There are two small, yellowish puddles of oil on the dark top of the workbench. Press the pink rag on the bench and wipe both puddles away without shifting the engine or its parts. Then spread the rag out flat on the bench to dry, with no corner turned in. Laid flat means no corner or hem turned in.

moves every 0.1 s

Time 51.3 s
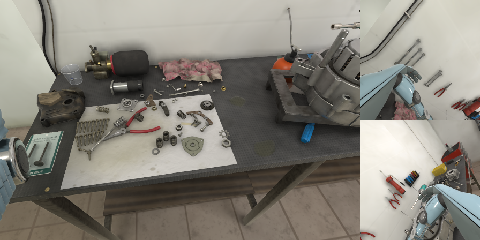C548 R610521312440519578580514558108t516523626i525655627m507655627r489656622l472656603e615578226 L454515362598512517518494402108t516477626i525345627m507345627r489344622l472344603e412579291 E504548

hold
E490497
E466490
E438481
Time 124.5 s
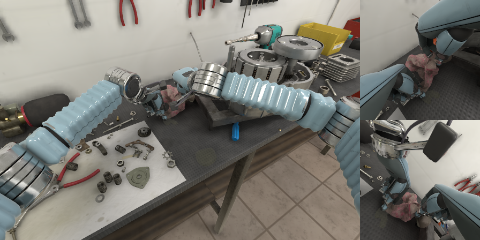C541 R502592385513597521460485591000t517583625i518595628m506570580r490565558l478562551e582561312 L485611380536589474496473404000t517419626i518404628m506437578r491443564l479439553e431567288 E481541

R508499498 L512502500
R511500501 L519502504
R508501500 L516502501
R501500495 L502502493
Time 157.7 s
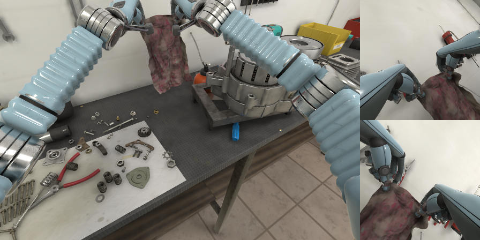C541 R496542424481582554469443576000t517583625i518594628m507570580r490565558l478562551e568550321 L469541411522579557505557418000t517418625i517403628m505442581r494344622l479439552e431556292 E481541

hold
hold
hold
hold
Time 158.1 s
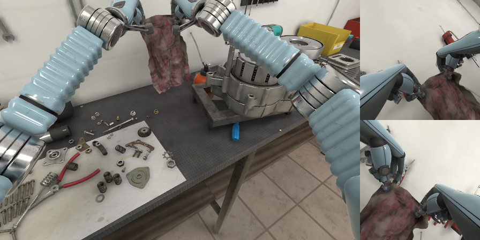C541 R496542424481582554469443576000t517583625i518594628m507570580r490565558l478562551e568550321 L469541411522579557505557418000t517418625i517403628m505442581r494344622l479439552e431556292 E481541

hold
hold
hold
hold
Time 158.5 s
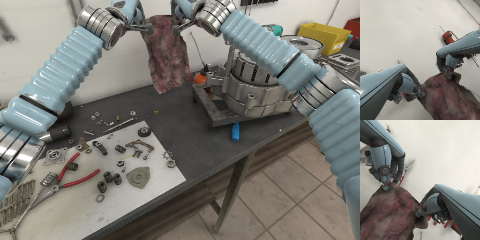C541 R496542424481582554469443576000t517583625i518594628m507570580r490565558l478562551e568550321 L469541411522579557505557418000t517418625i517403628m505442581r494344622l479439552e431556292 E481541

hold
hold
Lr496507502
Lr495512504
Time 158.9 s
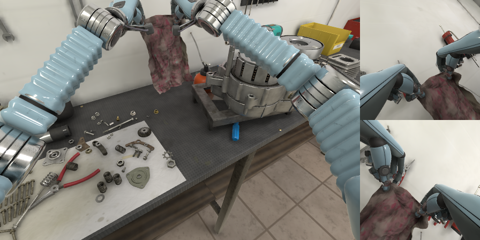C541 R496542424481582554469443576000t517583625i518594628m507570580r490565558l478562551e568550321 L469541411522579557505557418000t517418625i517403628m505442581r492347623l479439552e431556292 E481541

Lr495512504
Lr495512503
Lr495512503
Lr496513502
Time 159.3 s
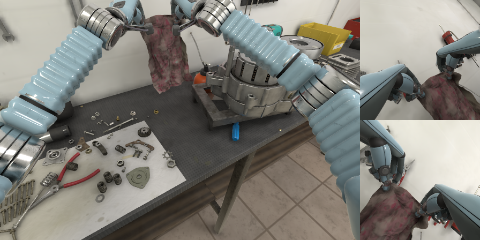C541 R496542424481582554469443576000t517583625i518594628m507570580r490565558l478562551e568550321 L469541411522579557505557418000t517418625i517403628m505442581r486363628l479439552e431556292 E481541

Lr496513502
Lr498512501
Lr500512500
Lr501512500
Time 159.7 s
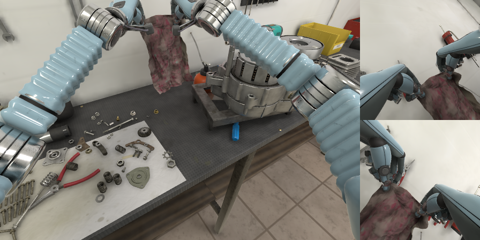C541 R496542424481582554469443576000t517583625i518594628m507570580r490565558l478562551e568550321 L469541411522579557505557418000t517418625i517403628m505442581r484379629l479439552e431556292 E481541

Lr502512499
Lr501512499
R500500499 L500500499r502511498
R501503499 L500503500r501511498
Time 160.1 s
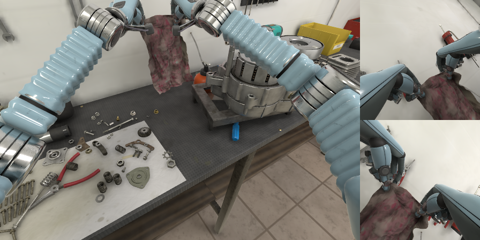C541 R496542424481582554468443576000t517583625i518594628m507570580r490565558l478562551e568550321 L469541411522579557505557418000t517418625i517403628m505442581r485394627l479439552e431557292 E481541

R502506500500500499500 L501507500498501499500r502511497
R502511501499500499500 L502513501496502498500r501511497
R502517500499501498500 L502518501496502498500r501511497
R502522499498501498500 L503523500495502497500r501510496
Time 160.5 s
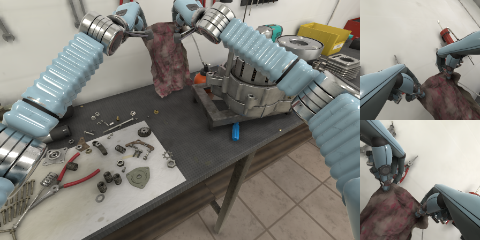C541 R497548424484583553468445577000t517583625i518594628m507570580r490565558l478562551e568552320 L470548412525582552505553415000t517418625i517403628m505442581r487407624l479439552e431558291 E481541

R503523498498501497500 L504526499493502497500r501510496
R504523494497501496500 L505527496493503497500r502510495e496503498
R505522490496501496500 L506528492492503497500r501509495e495506497
R505521486495502495500 L506529488491503497500r501509495e495510495
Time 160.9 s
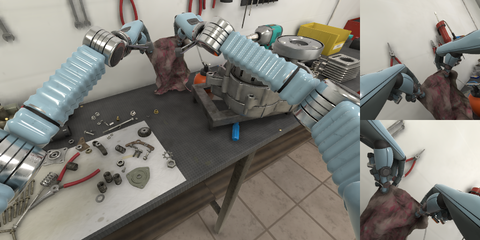C541 R499559421489587549466451580000t517583625i518595628m507570580r490565558l478562551e571556318 L473561409531586541503542409000t517418625i517403628m505442581r489419618l479439552e430560290 E481541

R506520483495502494500 L508530485491504496500r501509494
R506520481495501494500 L508530483491504496500r501508494
R505520480494501495500 L508531482490503497500r501508494
R505520481494502495500 L508530483490503497500r501508493
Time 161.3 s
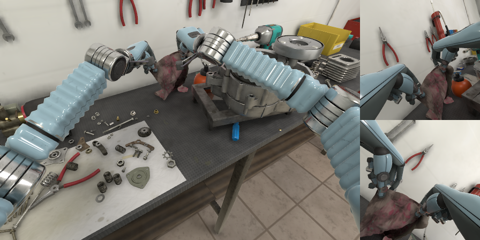C541 R502568412498591542464460585000t517583625i518595628m507570580r490565558l478562551e575558316 L477575401538589526501528404000t517418625i517403628m505442581r490430610l479439552e428566288 E481541

R504519481495501494500e509498496 L508529484489503497500r501507493
R502519480495501495500 L507528485489503499500r501507493
R500517480494501496500 L506526485488502500500r501507493
R498516479494500496500 L505525486487501500500r501506493
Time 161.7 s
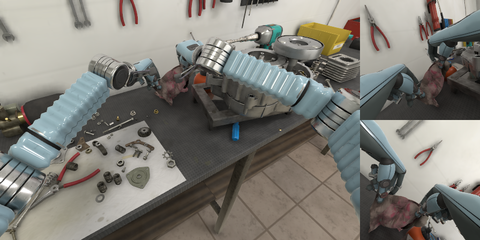C541 R503576403505594535463469588000t517583625i518595628m507570580r490565558l478562551e578558314 L480588393540591509498511401000t517418625i517403628m505442581r491439601l479439552e428570286 E481541

R497516479495499496500 L505524486487501501500r500506492
R496516479495500497500 L505524486488501501500r500505492
R496515480495500497500 L505524486488501501500r500505492
R496515479495499497500 L504524486487500502500r501505492
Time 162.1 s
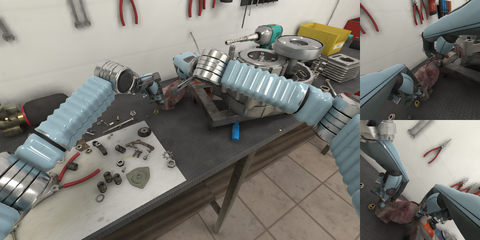C541 R501584393509595528461477589000t517583625i518595628m507570580r490565558l478562551e580560313 L482599386539592491497492400000t517418625i517403628m505442581r491445591l479439552e429570286 E481541

R496515479495500497500 L505523487487500502500r501504492
R497514482495500497500 L505521488488501501500r501504492
R497511485496500497500 L503518490490501501500r500503492
R498508488497500498500 L502513493493500501500r500503492
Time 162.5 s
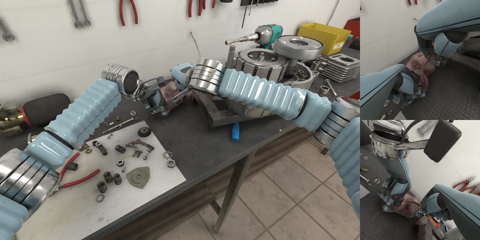C541 R500590385513597522461484591000t517583625i518595628m507570580r490565558l478562551e580562312 L484608381537590475496475403000t517418625i517404628m505442581r492450581l479439552e433570288 E481541

R499505492 L502508495496500501500r500501493
R499502496499499500500 L501503497r500500495
Lr500499496
Lr500499496
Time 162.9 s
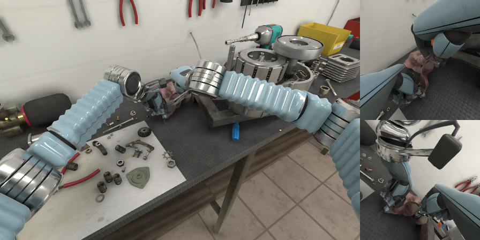C541 R500591384513597521460486590000t517583625i518595628m507570580r490565558l478562551e580562312 L484610380536589473496473404000t517418625i518404628m505442581r492450575l479439552e434570288 E481541

Lr500498497
Lr499498497
R500500499 L500500499r499498497
R500503496 L498503495r499498497
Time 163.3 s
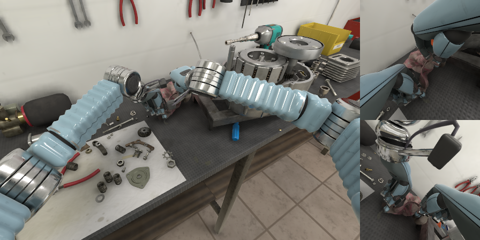C541 R500591384513597521460486590000t517583625i518595628m507570580r490565558l478562551e580562312 L484610380536589473496473404000t517418625i518404628m505442581r491448571l479439552e434570288 E481541

R500506492 L496506490r500498497
R499504490 L494504486r500498497
R498501489 L493502485499500500500r500498497e485506492
R501500492 L498503490r500498497
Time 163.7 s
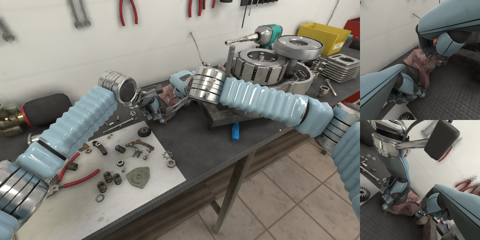C541 R500593380513597521460485590000t517583625i518595628m507570580r490565558l478562551e581563311 L482611375536589474497473404000t517418625i518403628m505442581r491445567l479439552e428574285 E481541

R505500496 L506502496r500498497
R508500498e508494497 L512502499r500498497
R507499497 L513502499r499498497
R503499495 L505502494r499498498
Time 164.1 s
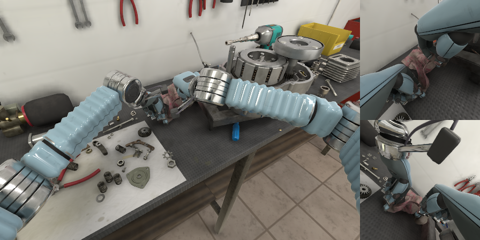C541 R502593378513597521460485590000t517583625i518595628m507570580r490565558l478562551e583562310 L486611374536589473497473404000t517418625i518404628m505442581r491443564l479439552e430573285 E481541

R499500492 L495502488
R496499490 L489502485
R495499491 L490502486
R501500495 L500502492
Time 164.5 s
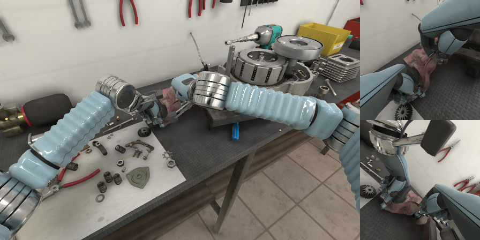C541 R501593375513597521460486590000t517583625i518595628m507570580r490565558l478562551e584563310 L483611369537589474497473404000t517418625i518403628m505442581r491442563l479439552e425576282 E481541

R507500498499500499500 L510502499
R510499499 L517502502
R509500498 L517502502
R504500495 L507502496
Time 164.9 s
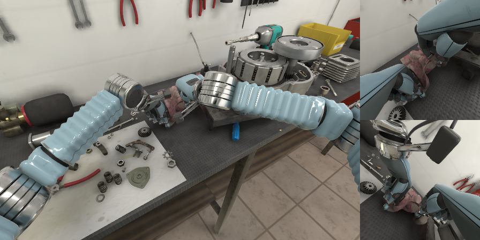C541 R505593374514597521460486591000t517583625i518595628m507570580r490565558l478562551e586561308 L488611369536589473496473404000t517418625i518404628m505442581r491442563l479439552e428576283 E481541

R499500493 L496502489
R495500491 L489502485
R495500490500500500500 L489502485
R501499494 L499502492
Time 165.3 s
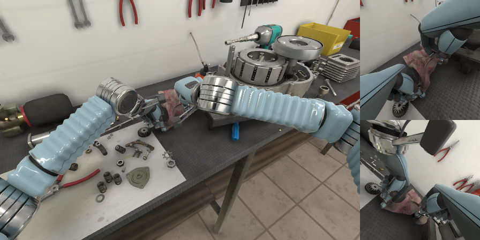C541 R504593370514597521460486591000t517583625i518595628m507570580r490565558l478562551e587562308 L485611364537589474497473404000t517418625i518403628m505442581r491442563l479439552e424579280 E481541

R508499498 L511502500
R511500500 L518502503
R509500499 L518502502
R503500496 L507502495
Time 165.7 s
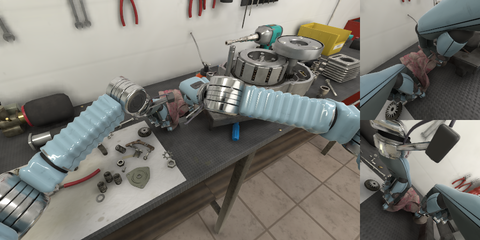C541 R507592370514597521460486591000t517583625i518595628m507570580r490565558l478562551e589561306 L490611365536589473496473404000t517418625i518404628m505442581r491442563l479439552e427578282 E481541

R498500492 L496502489
R496500490 L489502485
R496500490 L489502486
R502500494 L501502493
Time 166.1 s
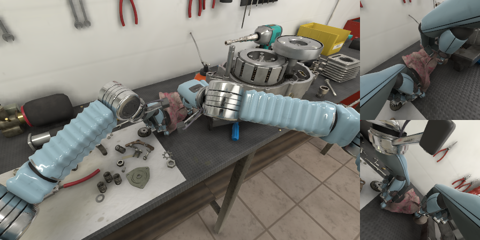C541 R506593366513597521460486591000t517583625i518595628m507570580r490565558l478562551e590562306 L487611360536589474497473404000t517418625i518403628m505442581r491442563l479439552e423581278 E481541

R509500498 L513502500
R513499499 L523502503
R516499498 L528502504e517496510
R519500495 L532502501e519496510
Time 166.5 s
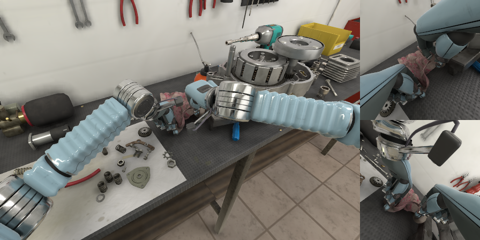C541 R512592365514597521460486591000t517583625i518595628m507570580r490565558l478562551e594559302 L496611361536589473497473404000t517418625i518404628m505442581r491442563l479439552e428579281 E481541

R520500493 L534502498
R514500495 L523502498
L510502499
R499500500 L501502500
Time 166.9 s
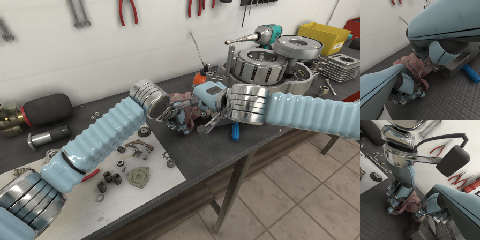C541 R517592363513597521460486591000t517583625i518595628m507570580r490565558l478562551e600556298 L504611361536589473496473404000t517418625i518404628m505442581r491442563l479439552e434579283 E481541

hold
L501502499
R502500496 L501502495
R507500486499498501500e513486489 L502502482
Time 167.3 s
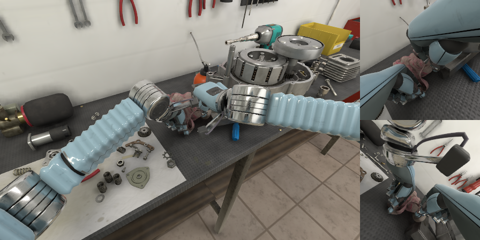C541 R517593361513597520460486590000t517583625i518595628m507570580r490565558l478562551e600556297 L504611359536589474497473404000t517418625i518403628m505442581r491442563l479439552e434579283 E481541

R512499475499495504500 L503502468
R515498468498490507500 L506502461
R517499467496487508500 L508502460
R517499469495486509500 L510502462
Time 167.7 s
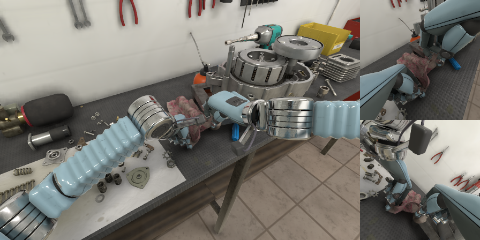C541 R523592350502598519449485585000t517583625i518594628m507570580r490565558l478562551e611539283 L506611345536589474497474404000t517418625i518403628m505442581r491442563l479439552e430586277 E481541

R513499471495487508500 L508502465
R507500473495488506500 L502502468
R503501478495490504500 L499502474
R505501487496494503500 L503502486
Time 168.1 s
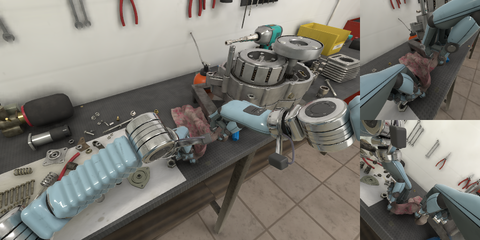C541 R526593338489599511436485575000t517583625i518594628m507570580r490565558l478562551e609510274 L507611332537589474497474404000t517418625i518403628m505442581r491442563l479439552e428590273 E481541

R509500496498497502500 L510502496
R511500499498498501500 L516502500
R509500499498498501500 L515502499
R503500496499498501500 L504502494
